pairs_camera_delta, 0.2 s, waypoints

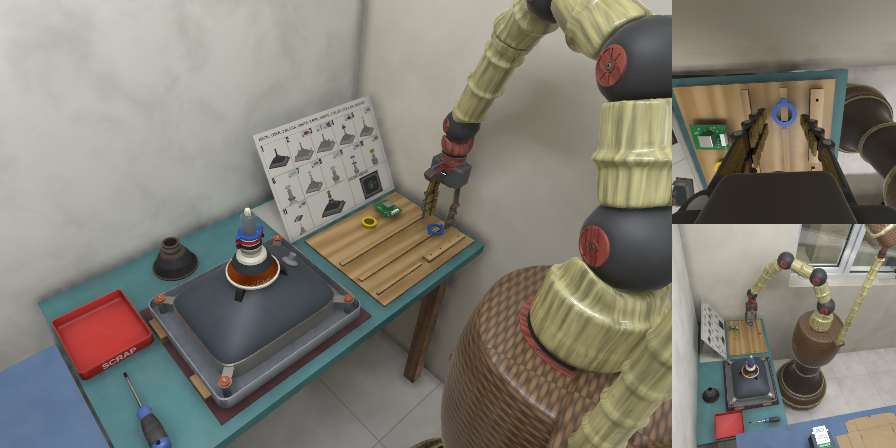R 284 -22 1276, -5 77 64, 66 50 -55, 53. Base. Camera 834, 5 -77 -63

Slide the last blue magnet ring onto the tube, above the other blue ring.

position x=+0 y=+7 z=+6 rotation rx=+0.1 ry=+0.0 rz=+0.0 | base forward=+0 left=+0 turn_left=+0.0
